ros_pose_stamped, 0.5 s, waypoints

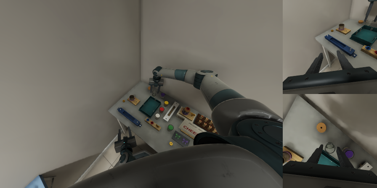R 671 -328 61, 0 0 -100, -42 -91 0, 59. L 373 39 78, 81 0 -58, 0 -100 0, 60. Base. Camera 126 -23 816, 58 -17 -79, -29 -96 0
right_pose: {position: {x: 0.6714, y: -0.3275, z: 0.0610}, orientation: {x: 0.977, y: -0.213, z: 0.001, w: 0.001}}
right_gripper: {position: 0.0588}
left_pose: {position: {x: 0.3728, y: 0.0385, z: 0.0784}, orientation: {x: 0.890, y: 0.001, z: 0.457, w: 0.002}}
left_gripper: {position: 0.0602}
base: {forward: 0.0000, left: 0.0000, turn_left: 0.000}

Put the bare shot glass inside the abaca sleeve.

right_pose: {position: {x: 0.6711, y: -0.3279, z: 0.0608}, orientation: {x: 0.977, y: -0.213, z: 0.001, w: 0.001}}
right_gripper: {position: 0.0382}
left_pose: {position: {x: 0.3721, y: 0.0385, z: 0.0786}, orientation: {x: 0.889, y: 0.001, z: 0.457, w: 0.002}}
base: {forward: 0.0003, left: -0.0001, turn_left: 0.001}
